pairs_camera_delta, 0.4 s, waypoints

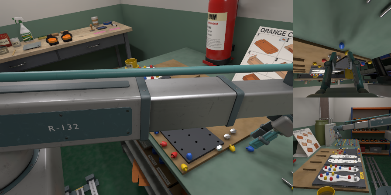R 346 132 582, -34 62 70, -49 52 -70, 32. Base. Camera 525, -12 -83 -54

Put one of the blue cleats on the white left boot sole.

position x=+6 y=+33 z=+23 rotation rx=+0.2 ry=-1.7 rz=-1.0
